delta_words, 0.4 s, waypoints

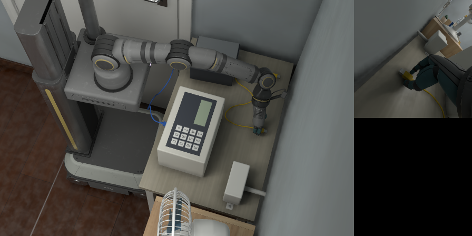R 299 1729 777, 10 99 -3, -31 0 -95, 11, tips 13 23 104, 13 56 105, 6 36 62. Base. Camera 1742, 0 90 43, 100 0 0

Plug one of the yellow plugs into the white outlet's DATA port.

R right 0 close 8t499504500i500492500m500500500 B500500500
